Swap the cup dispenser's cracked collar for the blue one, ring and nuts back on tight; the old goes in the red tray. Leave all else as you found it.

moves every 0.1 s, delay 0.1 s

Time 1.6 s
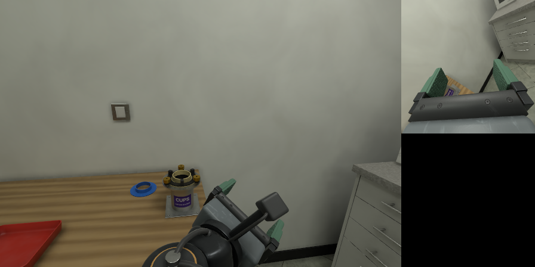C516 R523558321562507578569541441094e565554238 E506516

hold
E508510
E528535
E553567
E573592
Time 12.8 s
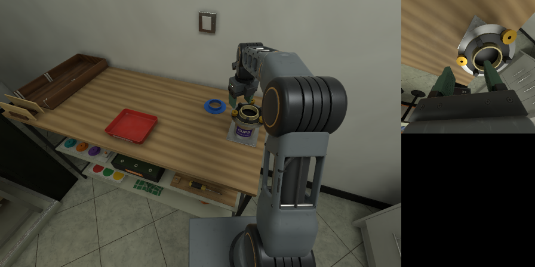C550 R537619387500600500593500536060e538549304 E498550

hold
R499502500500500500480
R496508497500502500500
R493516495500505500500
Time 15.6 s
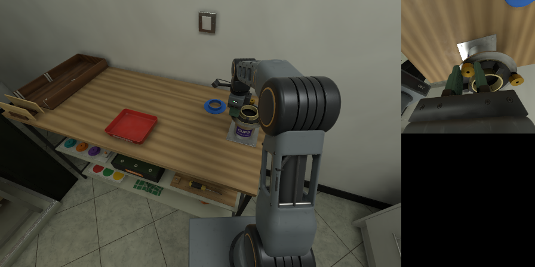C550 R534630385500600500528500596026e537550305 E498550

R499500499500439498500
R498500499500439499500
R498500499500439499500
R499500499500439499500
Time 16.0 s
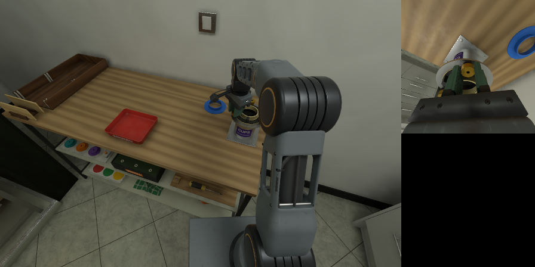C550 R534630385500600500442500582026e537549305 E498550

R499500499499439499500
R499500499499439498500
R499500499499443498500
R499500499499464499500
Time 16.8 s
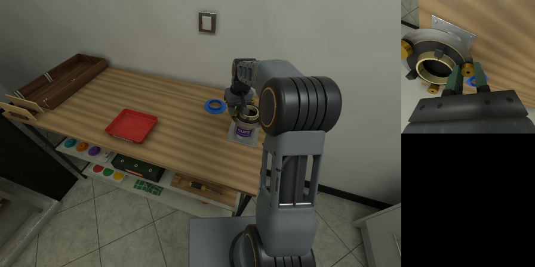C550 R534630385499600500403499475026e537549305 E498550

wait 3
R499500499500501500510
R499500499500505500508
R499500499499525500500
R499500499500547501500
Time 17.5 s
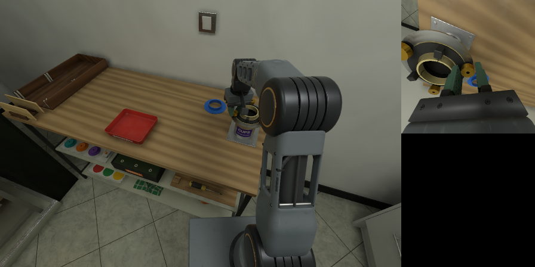C550 R533630385499600500402499482033e537549305 E498550

R500500500500558501500
R500500500500560501500
R500500501500560501500
R500500500500560501500
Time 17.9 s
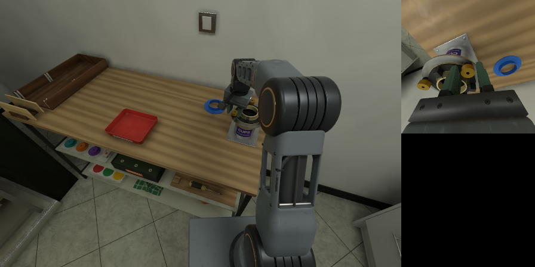C550 R533630385500600500421500562034e537549305 E498550

R501500500501560501500
R501500500501560501500
R500500501500560502500
R500500501500560502500
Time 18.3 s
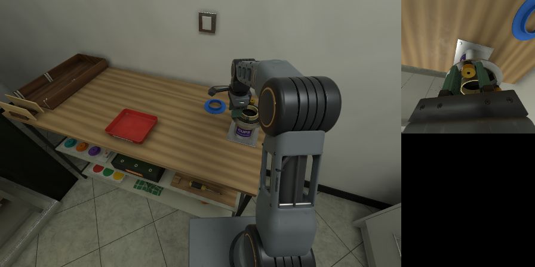C550 R533630385500600500488500599034e537549305 E498550

R500500500500560501500
R500500499500560501500
R500500500500560501500
R500500500500556501483
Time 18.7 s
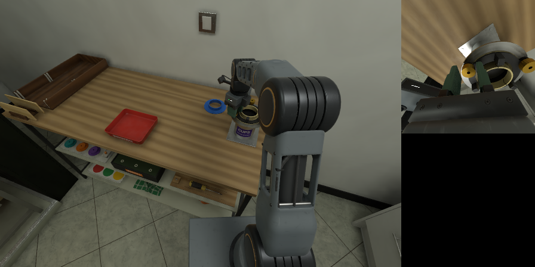C550 R533630385500600500577500564034e537550306 E498550

R500500500500535500500
R500500500500507500500
R500500500500476500500
R500500500500452499500
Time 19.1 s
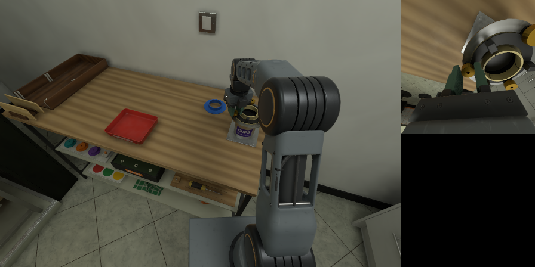C550 R533630385500600500594500534026e537550306 E498550

R500500500500441498500
R500499500500440499500
R500499500500440499500
R500499500500439499500
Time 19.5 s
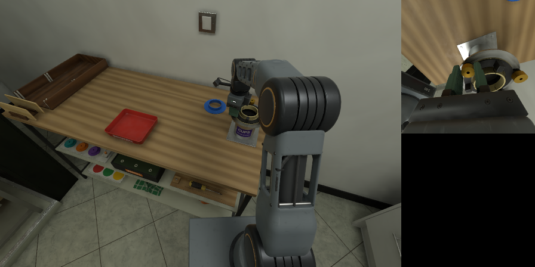C550 R534630385500600500547500588025e537550305 E498550

R500499500500439499500
R499499500500440499500
R499499500500440499500
R499499500500439499500
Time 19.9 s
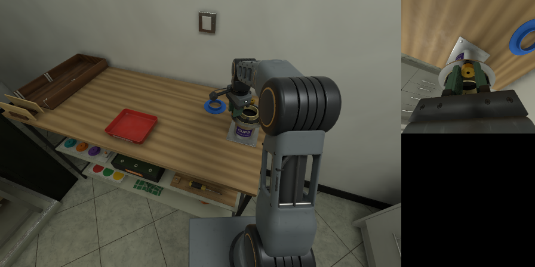C550 R534630385500600500461500592025e537550305 E498550

R499499500500439499500
R499499500500440498500
R499499500500440498500
R499499500500439499500
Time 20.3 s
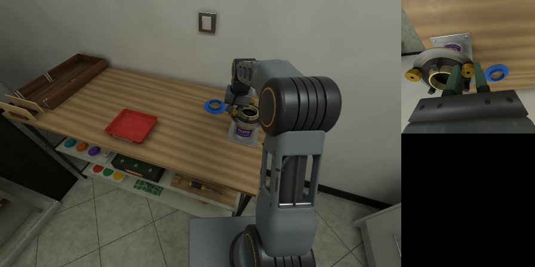C550 R533630385500600500401500516025e537550305 E498550

R499499500500439499500
R499499500500440498500
R499499500500440498500
R499499500500440498500
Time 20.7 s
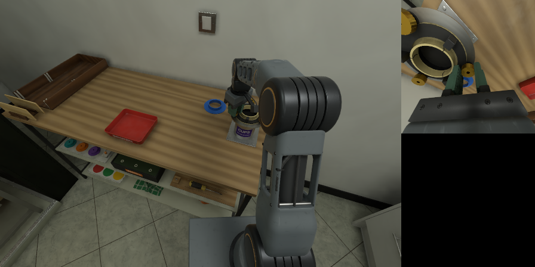C550 R533630385499600500426499433025e537550305 E498550

R499499500500439498500
R499499500500439498500
R499499500500440499500
R499499500500440499500
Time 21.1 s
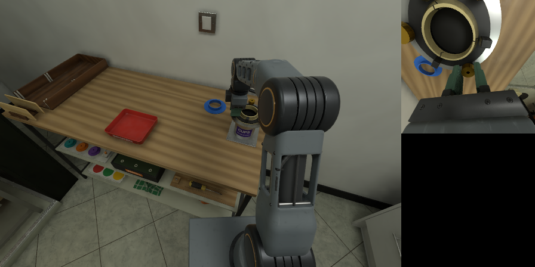C550 R534630385500600499507499400025e537550306 E498550

R499499500500439499500
R499499500500439499500
R499499500500440499500
R499499500500444499500
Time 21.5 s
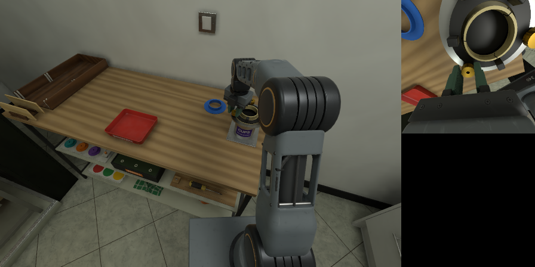C550 R533630385500600500582500443025e537550306 E498550

R499499500500464499500
hold
hold
hold
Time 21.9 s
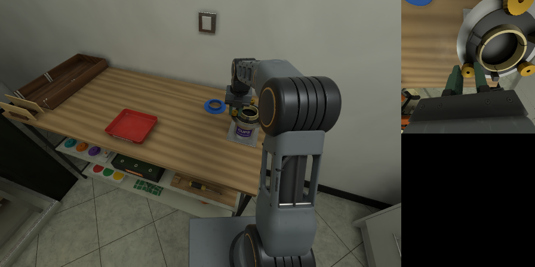C550 R534630385500600500598500482025e537550305 E498550

R499500500500501500510
R499500500500506500508
R499500500500527500500
R500500500500548501500
R501500500500558501500
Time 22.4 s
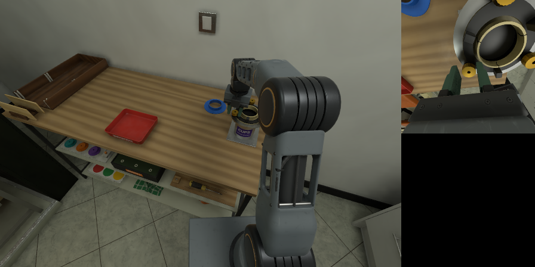C550 R533630385500600500594500466034e537550305 E498550

R501500500500560501500
R500500500500561501500
R500500499500561501500
R500500500500560501500
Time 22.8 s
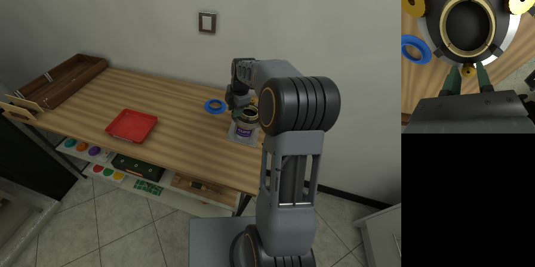C550 R534630385500600500523500403033e537550306 E498550

R500500500500560501500
R500500500500560502500
R500500500501560501500
R500500500500561501500
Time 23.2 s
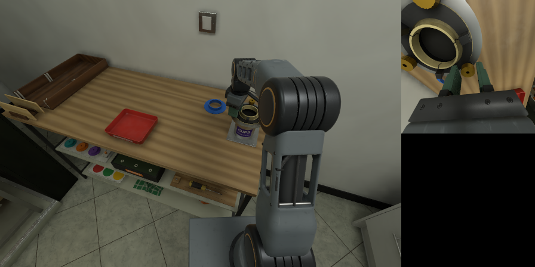C550 R534630385500600500439499421033e537550306 E498550

R499500500500561501500
R500500500500560501500
R500500500501560501500
R501500500501560502500
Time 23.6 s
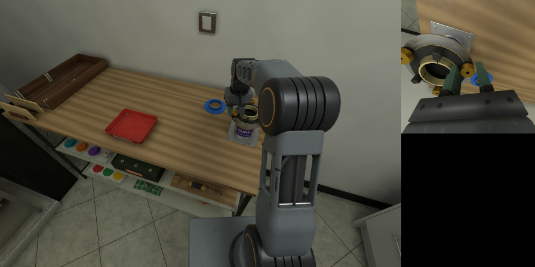C550 R533630385500600500401500487033e537550306 E498550

R501500500500560502500
R500500500500561501500
R499500500500561501500
R500500500500560501500
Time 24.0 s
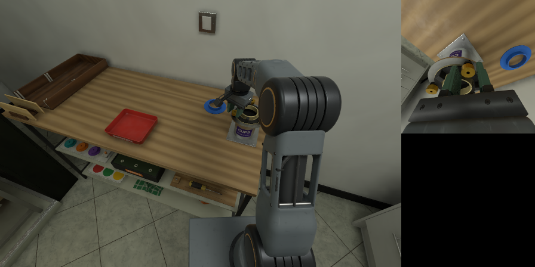C550 R533630385500600500437500577033e537550305 E498550

R501499500500560501500
R500500500501560501500
R500500500501560501500
R500500500500560501500
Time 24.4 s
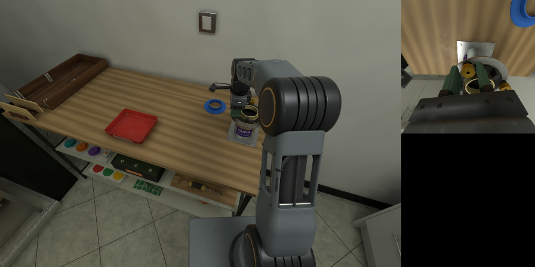C550 R533630385500600500520500598033e537549305 E498550

R500500500500561502500
R500500500501561501500
R500500500501556501484
R500500500500534501500
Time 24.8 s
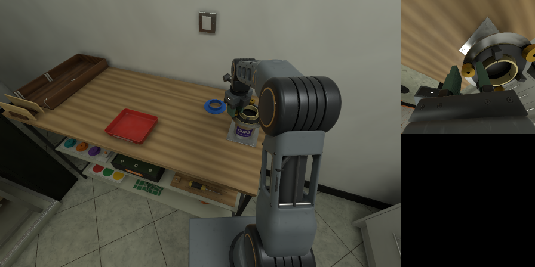C550 R534630385500600500584500555033e537550305 E498550

R500500500500507500500
R500499500500476499500
R500499500500452499500
R500499500500441499500
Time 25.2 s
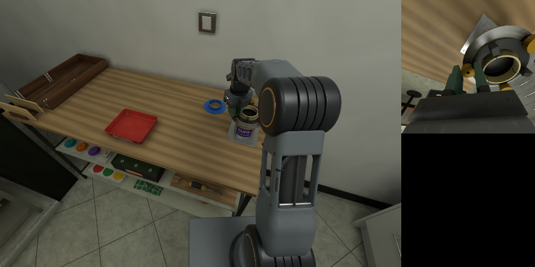C550 R534630385500600500586499550026e537549305 E498550

R500499500500440499500
R500499500500440498500
R500499500500440498500
R500499500500439498500
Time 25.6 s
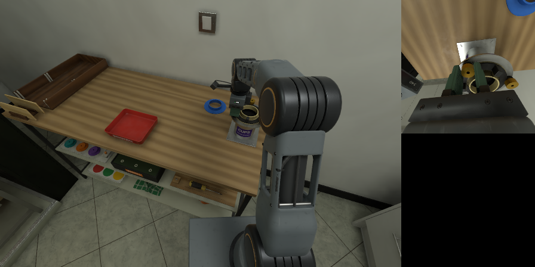C550 R534630385500600500515500599025e537549305 E498550

R500499500500439499500
R500499500500439499500
R500499500500440499500
R500499500500440498500
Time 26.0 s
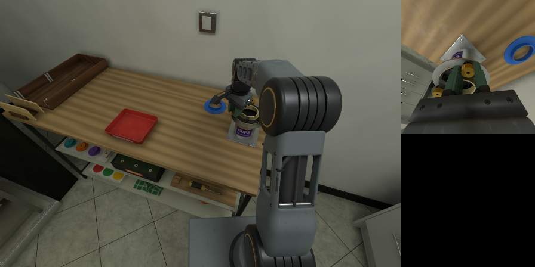C550 R534630385499600500432499573025e537549305 E498550

R500499500500440498500
R500499500499439498500
R499499500499439498500
R500499500500440498500
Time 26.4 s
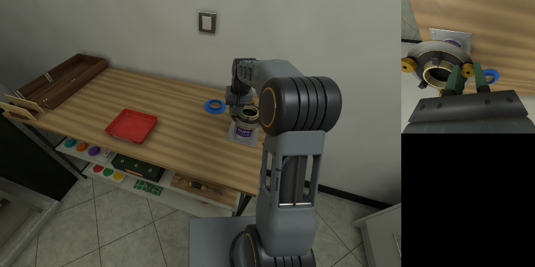C550 R534630385499600500400499493025e537550305 E498550

R500499500500440498500
R500500500500439498500
R500500500500439498500
R500500500500440499500
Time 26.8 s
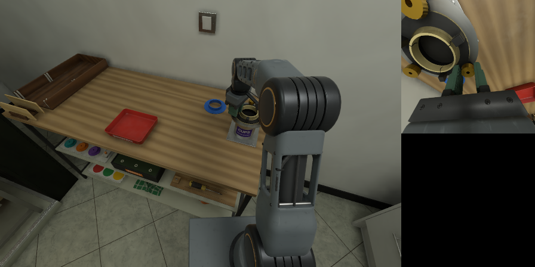C550 R534630385499600499444499417025e537550306 E498550

R500500500500440499500
R500500500500440498500
R500499500500439498500
R500499500500439499500
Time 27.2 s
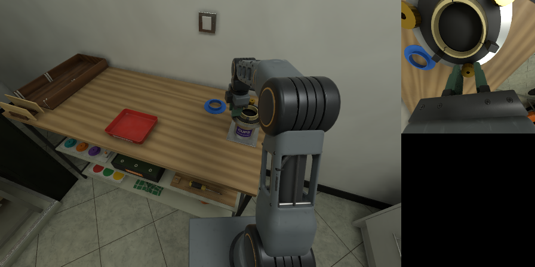C550 R534630385500600499529499404025e537550306 E498550

R500499500500440499500
R500499500500440499500
R500499500500444499500
R500499500500464499500
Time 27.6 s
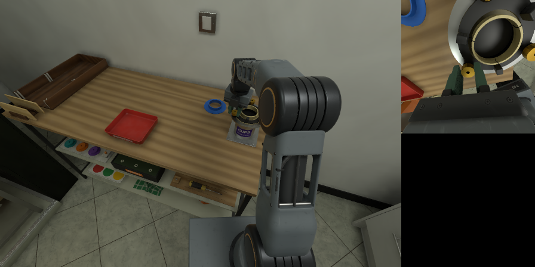C550 R534630385500600500593500462025e537550305 E498550

hold
R500500500500498499500
hold
R500500500500500499510
R500500500500501499508
R500500500500506500500
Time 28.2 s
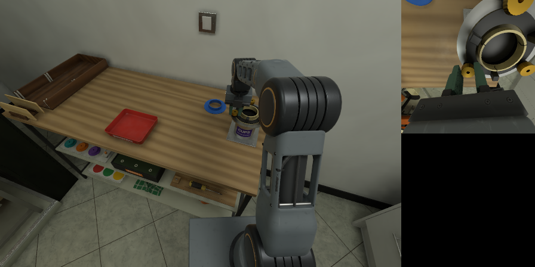C550 R534630385500600500599500483025e537549305 E498550

R500500500500524500500
R500500500500544500500
R500500500500554501500
R500500500500556501500
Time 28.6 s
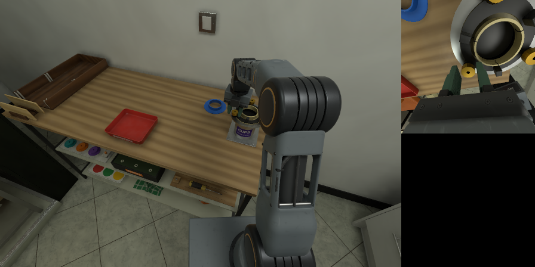C550 R534630385500600500587500450033e537549305 E498550

R500500500500556501500
R500500500500556501500
R500500500500556501500
R500500500500556501500
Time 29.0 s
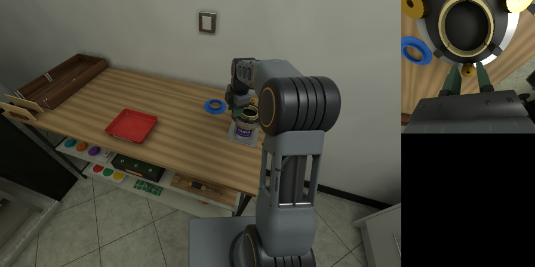C550 R534630385500600500522500402033e537550306 E498550

R500501500500556501500
R500500500500556501500
R500500500501556501500
R500500500501556501500
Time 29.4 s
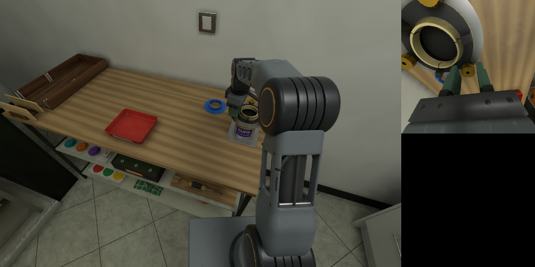C550 R534630385500600499442499418033e537550306 E498550

R500500500500556502500
R500500500500556502500
R500500500500556501500
R500500500500556501500
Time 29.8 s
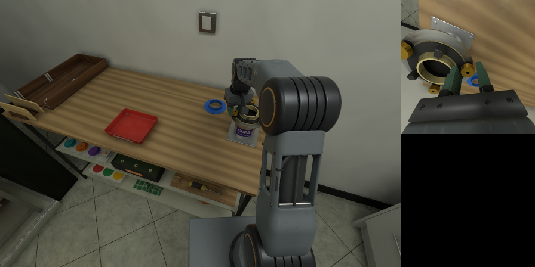C550 R534630385499600500401499488033e537550305 E498550

R500500500500556501500
R500500500500556501500
R500500500500556501500
R500500500501556501500
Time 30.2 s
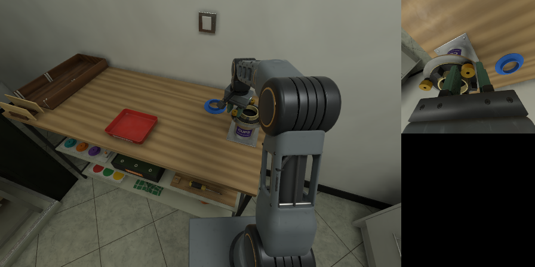C550 R533630385500600500424500565033e537550306 E498550

R500500500501556501500
R500499500500556501500
R500499500500556501500
R500500500500556501500
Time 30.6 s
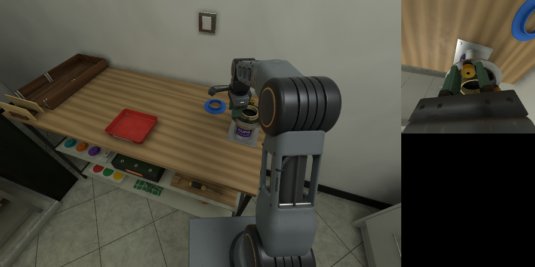C550 R533630385500600500497500600033e537550305 E498550

R500500500501556501500
R500500500501556501500
R500500499500556501500
R500500500500552501484
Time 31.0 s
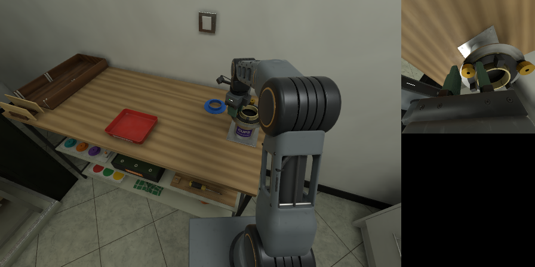C550 R533630385501600500572499569033e537549305 E498550

R501500500500532501500
R501500500500507500500
R500500500500476500500
R499500500500452499500
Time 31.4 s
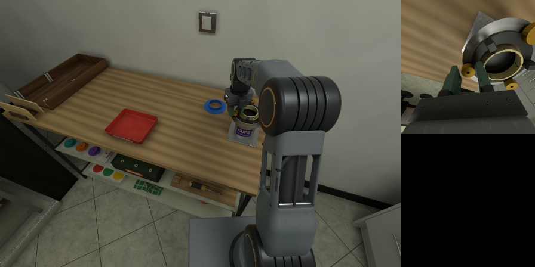C550 R534630385500600500596500529030e537550305 E498550

R500500500500441499500
R500500500500439499500
R500500500500440499500
R499500500500440498500
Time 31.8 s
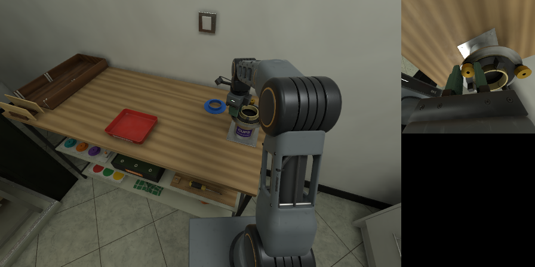C550 R534630385500600500547500588025e537549305 E498550

R499500500500439498500
R499500500500439499500
R499500500500440499500
R499500500500440499500
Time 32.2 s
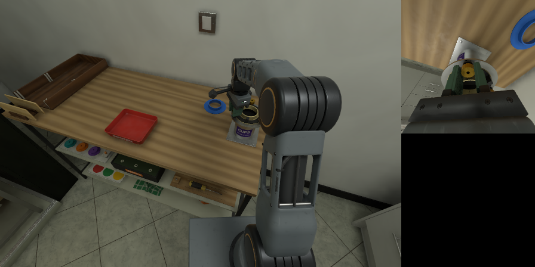C550 R534630385500600500460500592025e537549305 E498550

R499500500500439499500
R500500500499439498500
R500500500500440498500
R500500500500440498500
